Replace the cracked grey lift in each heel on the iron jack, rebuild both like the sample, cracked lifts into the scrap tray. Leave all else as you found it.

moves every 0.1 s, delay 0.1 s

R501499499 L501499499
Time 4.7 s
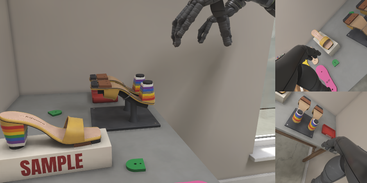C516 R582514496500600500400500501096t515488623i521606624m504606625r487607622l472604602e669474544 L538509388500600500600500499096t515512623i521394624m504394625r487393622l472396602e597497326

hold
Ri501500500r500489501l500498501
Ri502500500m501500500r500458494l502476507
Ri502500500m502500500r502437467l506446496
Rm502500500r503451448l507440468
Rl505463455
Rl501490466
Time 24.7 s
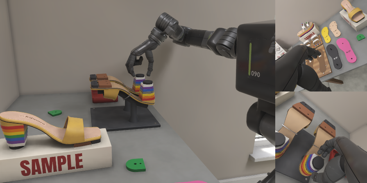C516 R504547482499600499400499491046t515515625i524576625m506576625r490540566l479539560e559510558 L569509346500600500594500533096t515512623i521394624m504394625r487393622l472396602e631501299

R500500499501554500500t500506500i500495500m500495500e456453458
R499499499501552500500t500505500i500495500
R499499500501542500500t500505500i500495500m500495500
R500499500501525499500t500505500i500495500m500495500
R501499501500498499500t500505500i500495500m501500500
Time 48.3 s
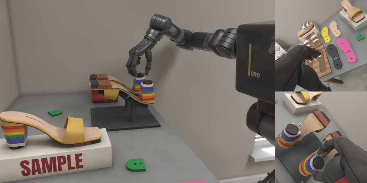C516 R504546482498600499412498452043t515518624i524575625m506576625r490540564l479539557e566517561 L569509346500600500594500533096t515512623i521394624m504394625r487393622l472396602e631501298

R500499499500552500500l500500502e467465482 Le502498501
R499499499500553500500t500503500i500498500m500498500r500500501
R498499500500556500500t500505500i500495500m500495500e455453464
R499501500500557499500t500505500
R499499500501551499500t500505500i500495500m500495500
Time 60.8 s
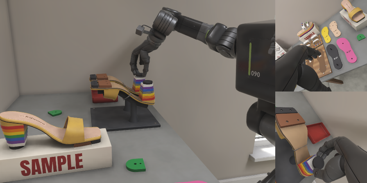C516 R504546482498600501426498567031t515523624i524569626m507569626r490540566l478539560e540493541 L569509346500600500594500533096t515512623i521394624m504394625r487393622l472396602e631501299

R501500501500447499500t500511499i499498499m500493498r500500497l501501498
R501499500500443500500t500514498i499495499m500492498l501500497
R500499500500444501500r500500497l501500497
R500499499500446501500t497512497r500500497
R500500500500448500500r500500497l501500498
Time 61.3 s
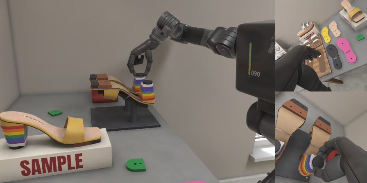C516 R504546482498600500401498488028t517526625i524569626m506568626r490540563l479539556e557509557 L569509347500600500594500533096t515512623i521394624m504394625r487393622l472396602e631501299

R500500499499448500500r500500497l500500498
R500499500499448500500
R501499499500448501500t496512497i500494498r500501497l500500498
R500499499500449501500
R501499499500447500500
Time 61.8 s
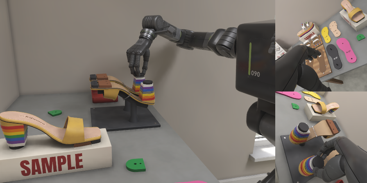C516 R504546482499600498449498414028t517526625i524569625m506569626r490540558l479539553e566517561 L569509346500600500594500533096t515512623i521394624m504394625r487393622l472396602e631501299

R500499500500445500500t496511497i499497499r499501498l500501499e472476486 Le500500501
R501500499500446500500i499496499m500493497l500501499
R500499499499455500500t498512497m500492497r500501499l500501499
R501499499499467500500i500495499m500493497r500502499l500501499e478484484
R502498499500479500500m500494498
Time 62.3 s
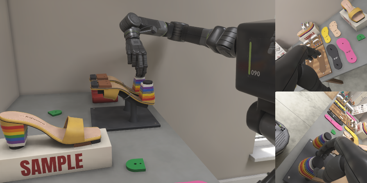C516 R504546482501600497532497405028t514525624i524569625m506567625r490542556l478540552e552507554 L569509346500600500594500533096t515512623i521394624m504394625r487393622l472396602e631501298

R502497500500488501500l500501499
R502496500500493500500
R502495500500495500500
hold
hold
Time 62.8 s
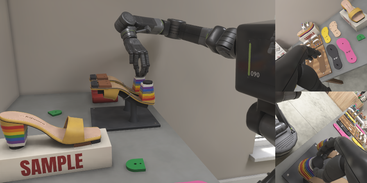C516 R504545482501600497548497413028t514525624i524568625m506568626r490543556l478542551e548503550 L569509346500600500594500533096t515512623i521394624m504394625r487393622l472396602e631501298

hold
hold
R499491503501504500500
R498484508501509500500
R494485520500516500500t502512497i499496499
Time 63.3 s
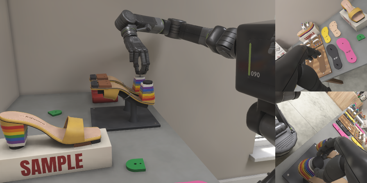C516 R504542484501600498543498410028t513525624i524568625m506568626r490543556l478542551e549503551 L569509346500600500594500533096t515512623i521394624m504394625r487393622l472396602e631501298

R491493532500521500500
R488509540500526500500
R488524541500529500500
R490538535500530500500
R492545527500530500500
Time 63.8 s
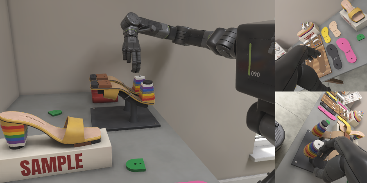C516 R498549502500600497499497400028t514525624i524569625m506568626r490543556l478542551e562515560 L569509346500600500594500533096t515512623i521394624m504394625r487393622l472396602e631501298

R494550518501531500500
R496551512501530500500e529525507
R498547507500527501500e524517506
R499541503500523501500
R500529501501516500500t502512497i499495499
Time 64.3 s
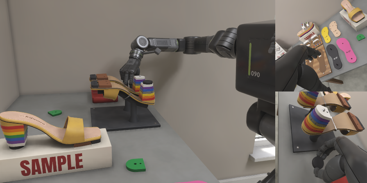C516 R496572508500600498454498411028t514525624i524569625m506568626r490543556l478542551e574524563 L569509346500600500594500533096t515512623i521394624m504394625r487393622l472396602e631501298

R500516499500509501500
R500507499500504501500
hold
Rt502510498i499496499
R500499499500500500500t501508498m500494498
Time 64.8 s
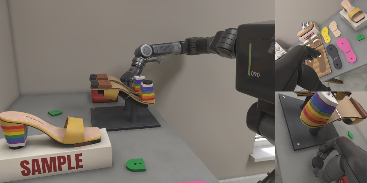C516 R496579508499600498443498418028t515525624i524569625m506568626r490543556l478542551e577525564 L569509346500600500594500533096t515512623i521394624m504394625r487393622l472396602e631501298

R500500499
R499507500m500495498
R499513500e497494500
R500514500
R500509499t500507499i499498500m500496499
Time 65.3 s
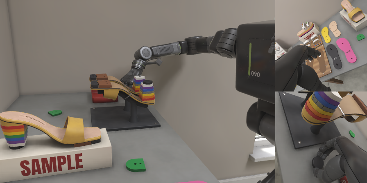C516 R496583508499600498443498418029t515525624i524569625m506568625r490543556l478542551e576523564 L569509346500600500594500533096t515512623i521394624m504394625r487393622l472396602e631501298

R500505499t500502500i500499500m500499500
Rt500499500i500501500m500501500
Rt500499500i500501500m500501500
Rt500498500i500502500m500502500
Rt500497500i500502500m500502500
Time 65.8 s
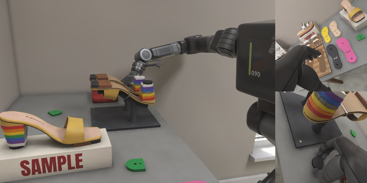C516 R496584508499600498443498418032t515523624i524570625m506569626r490543556l478542551e576523564 L569509346500600500594500533096t515512623i521394624m504394625r487393622l472396602e631501298

Rt500493500i500506500m500507500r500499501l500499501
Rt500491500i500506500m500507499r500499502
Rt500490500i500504500r500498506l501498505
Rt500491500m500502500r500499504l501499504
hold
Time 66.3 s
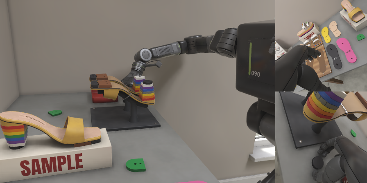C516 R495584508499600498443498418046t515516624i524577625m506577625r490541561l478539555e576523564 L569509346500600500594500533096t515512623i521394624m504394625r487393622l472396602e631501298

Rt500495501r500498503l500500502
Rr500498503
Rr500499503l500500502
Rt500497501r500500502
R500499501500501500500t500494500i500504500m500503500l501500502
R500489501500502500500r500501501
R501476500500505500500r500501501
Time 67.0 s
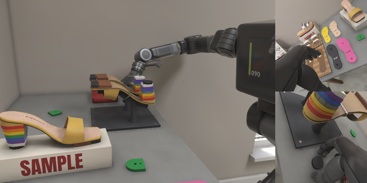C516 R496584508499600498442498418053t515511625i524579625m506579625r490539565l479539558e576523564 L569509346500600500594500533096t515512623i521394624m504394625r487393622l472396602e631501298

R501461497500510500500t500502500l500500501
R502453495500515500500t500504500
R502449491501518500500
R503449488501519499500e496501499
R505451482500519499500
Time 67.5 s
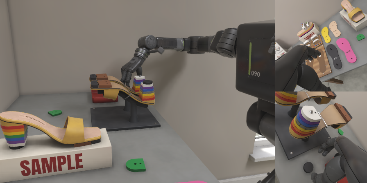C516 R496562506498600499425498434053t515513624i524580625m506580625r490540566l479539559e579524564 L569509346500600500594500533096t515512623i521394624m504394625r487393622l472396602e631501298

R506455477500519499500
R509459470500519499500
R511466464500519499500
R512480460500518499500
R511493460500517499500
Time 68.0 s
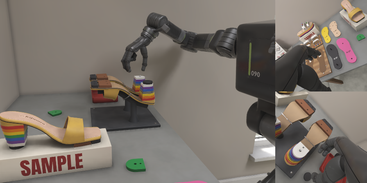C516 R500543494499600500409499459053t515513624i524580625m506580625r490540566l479539559e570519563 L569509346500600500594500533096t515512623i521394624m504394625r487393622l472396602e631501298

R508507472500513499500
R505516485500508500500t500503500i500497500m500497500
R502520495500504500500t500505500i500495500m500495500
R501518499m500495500
R500510500t500504500i500495500m500495500
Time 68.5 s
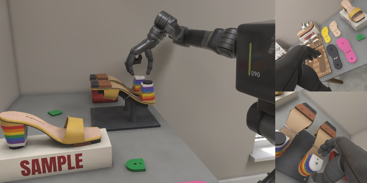C516 R504547482499600500403500478048t515515624i524578625m506578625r490540566l479539559e560513559 L569509346500600500594500533096t515512623i521394624m504394625r487393622l472396602e631501298

Rt500504500i500495500m500495500
Rt500504500i500496500m500495500
Rt500504500i500501500m500499500
R500500500t500501500i500499500m500498499
Rt500505499i499497500m500496499r500500499l500500499
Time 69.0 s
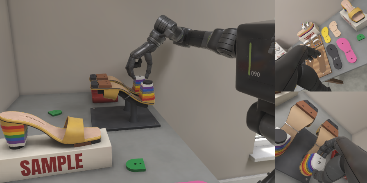C516 R504549482499600500402500478038t515520625i524573625m506573625r490540566l479539559e561514559 L569509346500600500594500533096t515512623i521394624m504394625r487393622l472396602e631501298

R500498500t500510498i499494499m500494498r500500497l500500497
R500489500t500511498m500494498l501500497
R500479501t500511498i500494499m500493498r500500497
R498476508r500500497l501501498
R495482518l500500498
R490495531t501512498r500500497l500500498
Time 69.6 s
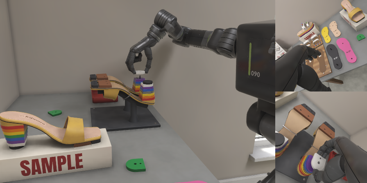C516 R503542484499600500403500478036t515521624i524572625m507572625r490540561l479540555e562514560 L569509346500600500594500533096t515512623i521394624m504394625r487393622l472396602e631501298

R487510540l500500498
R487526541r500501497l500501498e531520510
R489537536e529519507
R491546527l500501498e524515504
R493550520500500500500r499501498e519510503
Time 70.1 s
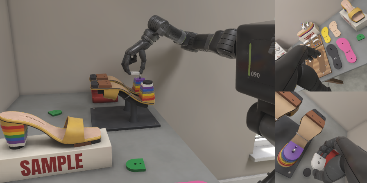C516 R498551501500600500403500478036t515521624i524572625m507572625r490541558l479541553e573521563 L569509346500600500594500533096t515512623i521394624m504394625r487393622l472396602e630501298

R496552513e514506502
R498550508
R499539503r500502499
R500527501
R500513499
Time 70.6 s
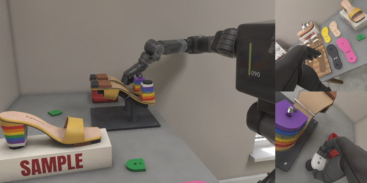C516 R496575508500600500403500478036t515521624i524572625m507572625r490542556l478541551e579523565 L569509346500600500594500533096t515512623i521394624m504394625r487393622l472396602e631501298

R500504499
hold
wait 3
R499499499
hold
hold
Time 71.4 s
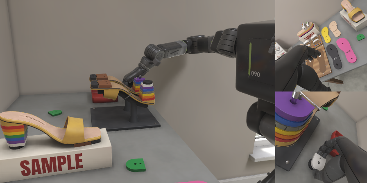C516 R495579508500600500403500478036t515521624i524572625m507572625r490543556l478541551e579523565 L569509346500600500594500533096t515512623i521394624m504394625r487393622l472396602e631501298

hold
R500503501
R500508501
R500509501
R499507500t501509498i499496499m499495499
Rt500503500i500499500m500498500
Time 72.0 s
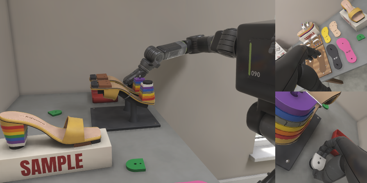C516 R495582508500600500403500478036t515521624i524572625m507572625r490543556l478541551e579523565 L569509346500600500594500533096t515512623i521394624m504394625r487393622l472396602e631501298

Rt500499500i500501500m500501500
Rt500499500i500501500
Rt500499500i500502500m500502500
Rt500498500i500503500m500503500
Rt500495500i500506500m500506500r500499501l500499501
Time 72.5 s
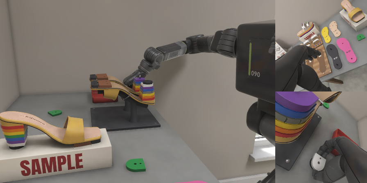C516 R495583509500600500403500478041t515519625i524575625m506574625r490543556l478541551e579523565 L569509346500600500594500533096t515512623i521394624m504394625r487393622l472396602e631501298

Rt500495500r500499502l501498503
Rr500498506l501498505
Rr500499504
Rm500501500r500497504
Rr500498503l500500502
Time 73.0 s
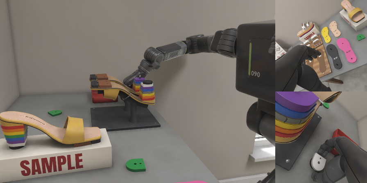C516 R495583509500600500403500478051t515514625i524579625m506579625r490540561l479539556e579523565 L569509346500600500594500533096t515512623i521394624m504394625r487393622l472396602e631501298

Rr500499503
Rl500500502
Rr500500502
R500497499t500498500i500502500m500502500r500501502l500500502
R500487499
R500475499t500499500
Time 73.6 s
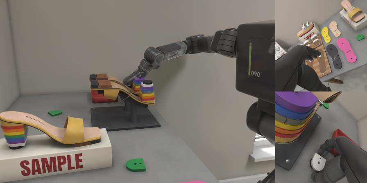C516 R495581508500600500402500478054t515512625i524581625m507581625r490540566l478539560e579523565 L569509346500600500594500533096t515512623i521394624m504394625r487393622l472396602e631501298

R501461497e502504500
R502450494e497503499
R503445489e490498498
R504446485e484493497
R507450477e479490496
